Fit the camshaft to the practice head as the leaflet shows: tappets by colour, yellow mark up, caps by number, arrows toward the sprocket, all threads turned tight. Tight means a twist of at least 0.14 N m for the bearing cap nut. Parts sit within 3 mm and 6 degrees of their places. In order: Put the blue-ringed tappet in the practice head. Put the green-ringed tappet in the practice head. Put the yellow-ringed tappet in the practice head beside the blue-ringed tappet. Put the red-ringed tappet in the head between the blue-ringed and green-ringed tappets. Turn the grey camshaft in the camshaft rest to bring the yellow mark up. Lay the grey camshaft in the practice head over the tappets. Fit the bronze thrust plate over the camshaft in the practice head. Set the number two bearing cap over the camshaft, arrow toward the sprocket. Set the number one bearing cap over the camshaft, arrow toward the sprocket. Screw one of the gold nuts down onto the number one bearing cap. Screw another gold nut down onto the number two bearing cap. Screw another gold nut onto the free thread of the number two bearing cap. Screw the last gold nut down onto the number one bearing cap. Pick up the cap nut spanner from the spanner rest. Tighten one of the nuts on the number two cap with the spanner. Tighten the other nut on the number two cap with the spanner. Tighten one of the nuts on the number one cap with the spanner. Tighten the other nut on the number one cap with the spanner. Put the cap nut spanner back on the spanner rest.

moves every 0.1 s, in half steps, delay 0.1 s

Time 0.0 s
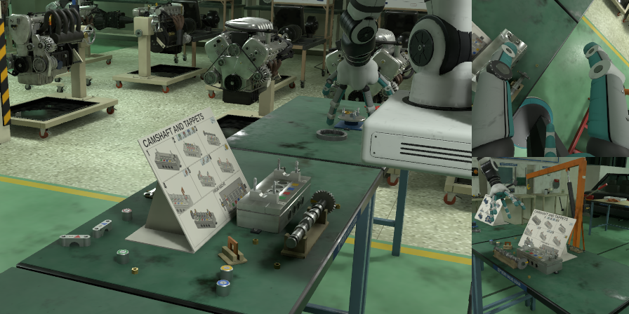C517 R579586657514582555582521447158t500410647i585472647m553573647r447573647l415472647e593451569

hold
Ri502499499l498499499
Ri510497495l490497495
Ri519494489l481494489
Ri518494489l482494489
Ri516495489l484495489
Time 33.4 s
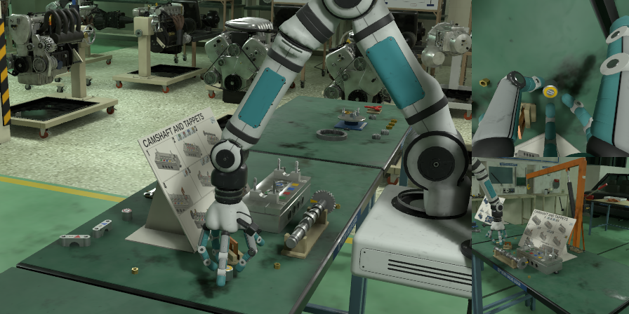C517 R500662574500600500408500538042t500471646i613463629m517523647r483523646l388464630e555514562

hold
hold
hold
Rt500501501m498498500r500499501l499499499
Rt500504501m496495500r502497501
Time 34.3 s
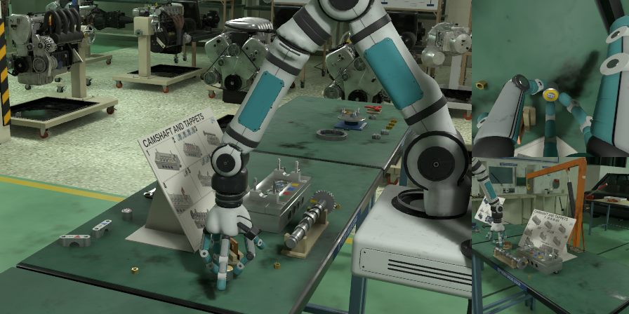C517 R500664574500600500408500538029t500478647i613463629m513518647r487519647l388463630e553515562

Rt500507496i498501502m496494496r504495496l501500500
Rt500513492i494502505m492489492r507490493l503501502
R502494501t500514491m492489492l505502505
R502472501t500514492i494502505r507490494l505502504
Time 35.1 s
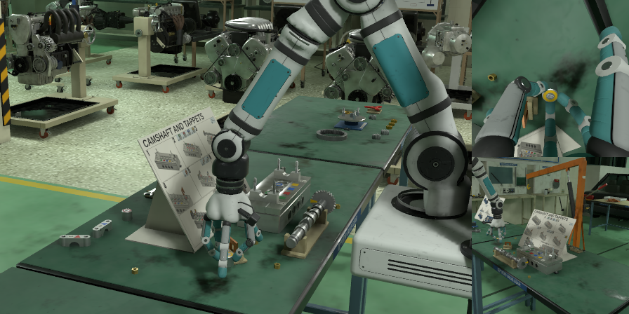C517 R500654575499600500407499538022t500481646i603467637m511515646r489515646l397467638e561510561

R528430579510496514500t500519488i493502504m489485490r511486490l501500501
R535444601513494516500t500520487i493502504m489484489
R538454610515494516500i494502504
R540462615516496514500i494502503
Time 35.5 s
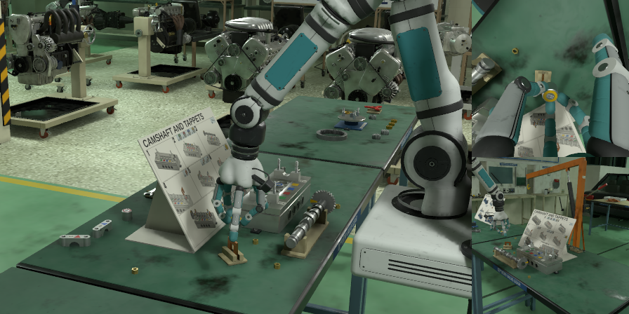C517 R505639591490599507407488534022t500481646i596469642m511515646r489516646l401468640e578504560

R540466617515496512500
R540468617514494509500t500519488i498500500
R539470619515494506500i499500500
R538474621513496500500
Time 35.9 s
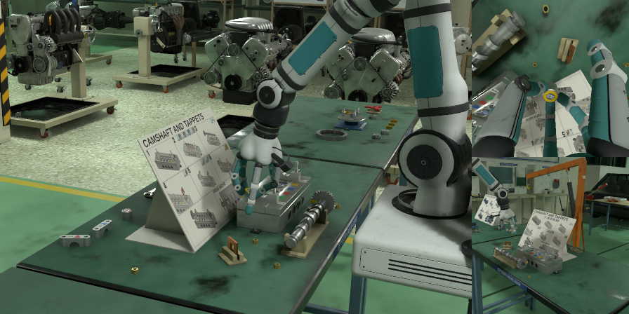C517 R513631615480597515407476529022t500482645i590471645m511515646r489516646l401468641e587502561

R538478621510496497500
R538484621507494494500
R538488623503494491500
R537490625498496489500
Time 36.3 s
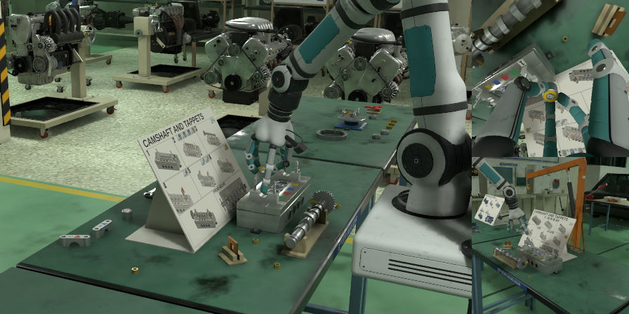C517 R521626641480596520406475523022t500482645i590471645m511515646r489516646l401468641e586503568

R537494625492496486500
R539498623487494484500
R538502623485494484500
R536512616483494483500
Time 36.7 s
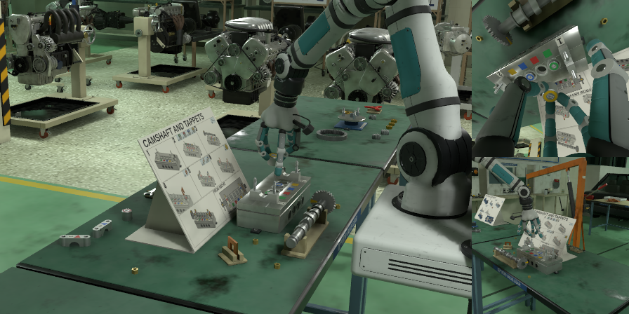C517 R529625667488598514403486520022t500482645i590471645m511515646r489516646l401468641e581509584

R532526604482496485500
R523548575487498489500
R516566544494498493500
R509566516
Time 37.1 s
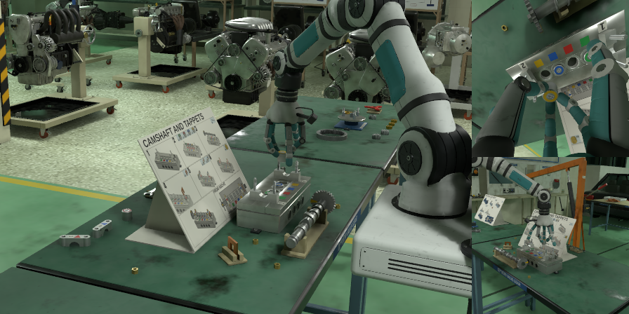C517 R536631689499600501402498518022t500482645i590471645m511515646r489516646l401468641e575523605

R503554503501500498500
R501530498
hold
hold
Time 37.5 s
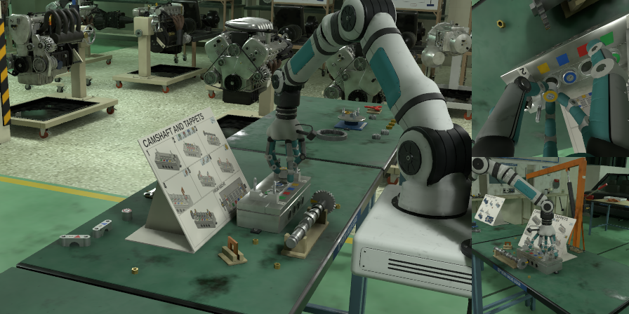C517 R537643692501600499402501518022t500482645i590471645m511515646r489516646l401468641e573530611

hold
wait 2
R500496496
hold
hold
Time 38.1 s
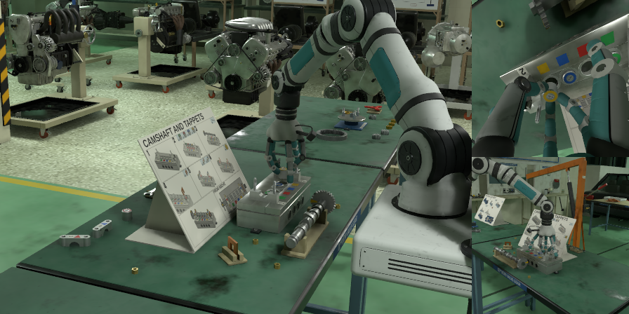C517 R537643691500600500402501518022t500482645i590471645m511515646r489516646l401468641e573529611

hold
R501500496
R502504494
R502514494
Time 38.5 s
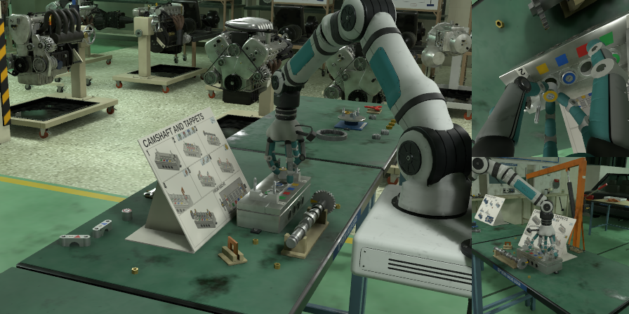C517 R537643691500600500402501518022t500482645i590471645m511515646r489516646l401468641e573529611

R501522496
R501526498
R501524498
R501516496
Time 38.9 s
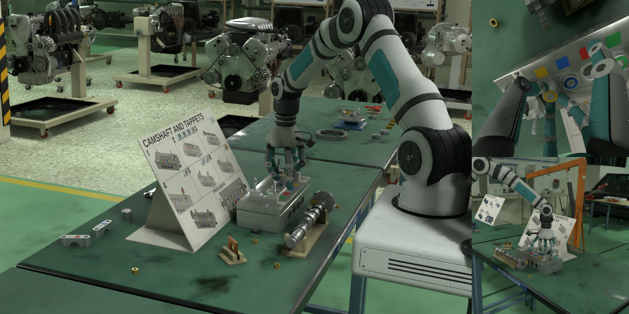C517 R536648691500600500402501518022t500482645i590471645m511516646r489516646l401468641e572531612

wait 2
Rt500518489r512485489
hold
Rt500510495m494491495r506492495l499500500
R503496499500498500500t500501500m499500500r500500501
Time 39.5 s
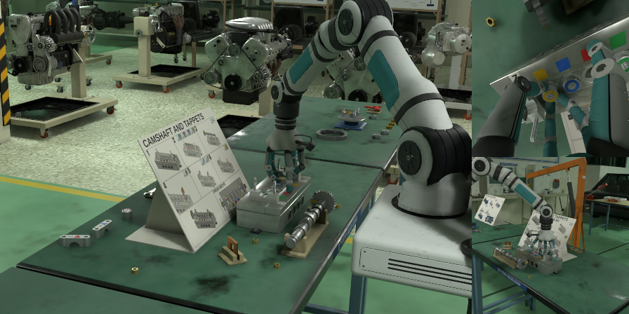C517 R536650691500600500402500518022t500481645i590471645m511515646r489516646l401468641e572532613

Rt500499500m500501500r500501500
Rr500501500
R501498496t500500499m500500499r500500499l501500501
Rt500499499m501500499r500500499l500500501
